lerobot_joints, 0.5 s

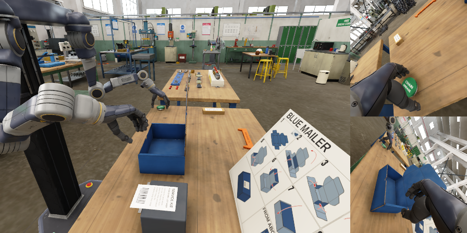R joints 63 30 -42 94 75 -87 -79, 495 -258 983, 41 19 -89, 32 89 33, 35, tips 15 22 124, 21 72 125, 5 72 125, -13 72 122, -27 74 109. L joints 82 13 -52 92 28 -67 -30, 445 395 827, 0 0 -100, -100 -2 0, 86, tips 15 4 125, 21 -97 126, 4 -97 125, -12 -98 122, -28 -98 106. Torso joints 639. Base. Camera 681 -725 1262, -11 91 -41, 99 11 0
{"right_j1.pos": 63.2, "right_j2.pos": 29.8, "right_j3.pos": -41.5, "right_j4.pos": 93.6, "right_j5.pos": 74.8, "right_j6.pos": -86.5, "right_j7.pos": -78.7, "right_grip.pos": 36, "right_thumb_x.pos": 14.8, "right_thumb_y.pos": 22.0, "right_thumb_z.pos": 123.8, "right_index_x.pos": 21.2, "right_index_y.pos": 71.5, "right_index_z.pos": 125.5, "right_middle_x.pos": 4.5, "right_middle_y.pos": 72.2, "right_middle_z.pos": 125.3, "right_ring_x.pos": -12.6, "right_ring_y.pos": 72.4, "right_ring_z.pos": 121.7, "right_little_x.pos": -27.3, "right_little_y.pos": 74.4, "right_little_z.pos": 109.5, "left_j1.pos": 81.9, "left_j2.pos": 13.5, "left_j3.pos": -51.8, "left_j4.pos": 91.6, "left_j5.pos": 28.4, "left_j6.pos": -67.3, "left_j7.pos": -29.7, "left_grip.pos": 90, "left_thumb_x.pos": 15.0, "left_thumb_y.pos": 3.7, "left_thumb_z.pos": 124.5, "left_index_x.pos": 20.9, "left_index_y.pos": -97.3, "left_index_z.pos": 125.7, "left_middle_x.pos": 3.7, "left_middle_y.pos": -97.4, "left_middle_z.pos": 125.4, "left_ring_x.pos": -12.5, "left_ring_y.pos": -97.7, "left_ring_z.pos": 121.8, "left_little_x.pos": -27.9, "left_little_y.pos": -97.9, "left_little_z.pos": 105.6, "t1.pos": 639.0, "forward.pos": 0.0, "left.pos": 0.0, "turn_left.pos": 0.0}

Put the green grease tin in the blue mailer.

{"right_j1.pos": 63.2, "right_j2.pos": 29.8, "right_j3.pos": -41.5, "right_j4.pos": 93.6, "right_j5.pos": 74.8, "right_j6.pos": -86.5, "right_j7.pos": -78.7, "right_grip.pos": 36, "right_thumb_x.pos": 14.9, "right_thumb_y.pos": 21.9, "right_thumb_z.pos": 123.8, "right_index_x.pos": 21.2, "right_index_y.pos": 71.5, "right_index_z.pos": 125.5, "right_middle_x.pos": 4.6, "right_middle_y.pos": 73.1, "right_middle_z.pos": 125.3, "right_ring_x.pos": -12.5, "right_ring_y.pos": 73.1, "right_ring_z.pos": 121.7, "right_little_x.pos": -27.3, "right_little_y.pos": 74.2, "right_little_z.pos": 109.5, "left_j1.pos": 82.0, "left_j2.pos": 12.9, "left_j3.pos": -51.7, "left_j4.pos": 90.4, "left_j5.pos": 28.3, "left_j6.pos": -66.0, "left_j7.pos": -30.7, "left_grip.pos": 81, "left_thumb_x.pos": 15.0, "left_thumb_y.pos": -0.3, "left_thumb_z.pos": 124.5, "left_index_x.pos": 20.9, "left_index_y.pos": -93.3, "left_index_z.pos": 125.7, "left_middle_x.pos": 3.7, "left_middle_y.pos": -92.4, "left_middle_z.pos": 125.5, "left_ring_x.pos": -12.5, "left_ring_y.pos": -93.7, "left_ring_z.pos": 121.8, "left_little_x.pos": -27.1, "left_little_y.pos": -97.4, "left_little_z.pos": 105.7, "t1.pos": 639.0, "forward.pos": 0.0, "left.pos": 0.0, "turn_left.pos": 0.0}
